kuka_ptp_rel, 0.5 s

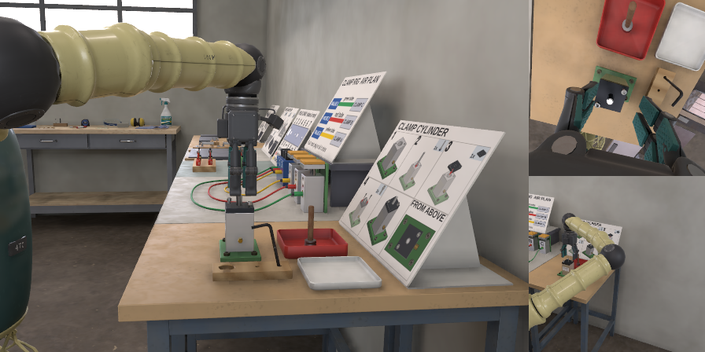R joints 119 29 82 99 -63 -92 -122, 683 -1 145, -1 0 -100, 21 -98 0, 68. Torso joints 425. Camera 810 -923 315, -9 98 -16, 100 9 1

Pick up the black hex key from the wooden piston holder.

PTP_REL {A1 -1.39, A2 5.21, A3 -1.34, A4 -5.00, A5 -2.91, A6 -2.52, A7 -9.90}
GRIP(40.5)
